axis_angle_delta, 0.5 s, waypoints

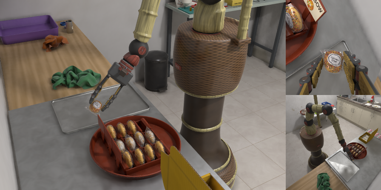R 716 219 100, 70 8 -70, 66 -43 61, 46. Base. Camera 981 1226 778, -36 -77 -53, -90 43 -1

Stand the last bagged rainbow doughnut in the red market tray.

position: -8.9 8.0 1.0; rotation: -0.61 -0.10 0.79 63.0; gripper: 4.5
base: 0.0 0.0 0.0
